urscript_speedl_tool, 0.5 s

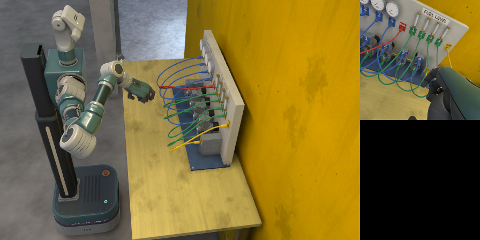R -123 994 1198, 1 97 23, 100 0 -2, 41, tips 15 8 117, 15 85 118, 6 43 74, -10 40 66, -22 40 59. Base. Camera 1295, 3 68 73, 100 -5 0

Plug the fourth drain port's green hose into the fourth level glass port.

halt
